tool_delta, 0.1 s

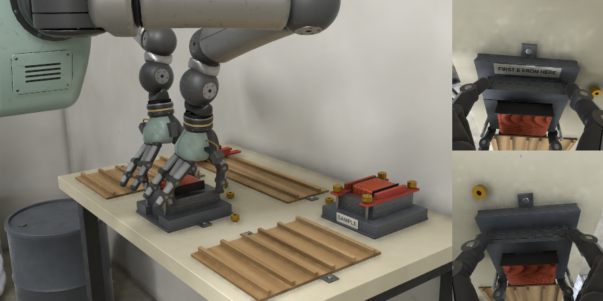R -76 410 1159, -7 99 13, -83 1 -56, 100, tips 0 -59 145, 23 103 129, 0 59 146, -23 103 129. L -142 411 1258, 8 99 -12, 82 0 57, 97, tips 0 58 145, 23 -103 129, 0 -57 147, -23 -98 133. Base. Camera 470, -1 27 96, 100 3 0

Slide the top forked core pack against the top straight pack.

R500500500500500500498t500501500m500499501 L499500500500500500501t500500500i500500500m500500500r500497497 B500500500
